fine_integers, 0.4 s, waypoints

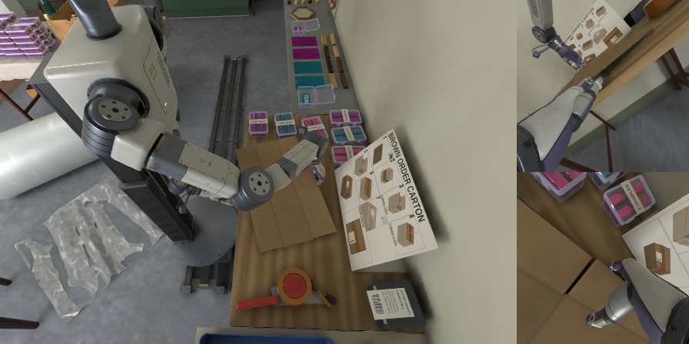R 555 -87 851, -52 -10 -85, 84 15 -53, 85, tips 15 -4 124, 20 96 125, 4 97 126, -12 97 121, -28 98 106. L 230 -114 770, 38 1 -92, -92 12 -38, 30, tips 56 -104 75, 27 -147 92, 4 -150 105, -17 -142 101, -39 -121 88. Base. Camera 356 -630 1719, 2 56 -82, 99 -10 -5
55520,-8739,85124,-17434,-20956,6016,8490,1527,-365,12410,2039,9576,12524,411,9674,12554,-1226,9716,12130,-2783,9765,10568,23029,-11446,76954,-18701,21094,-3563,2967,5588,-10371,7467,2739,-14714,9194,436,-14962,10547,-1701,-14237,10087,-3943,-12087,8792,0,0,0

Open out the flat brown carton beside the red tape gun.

54976,-8867,83362,-17390,-20875,6130,8235,1522,-354,12413,2112,9123,12712,413,9633,12551,-1220,9718,12130,-2748,9338,10739,23150,-11187,76810,-18848,21138,-3150,1490,5662,-10334,7458,2041,-11824,11577,936,-16862,7647,-1737,-14560,9628,-4030,-12268,8525,-5,13,0
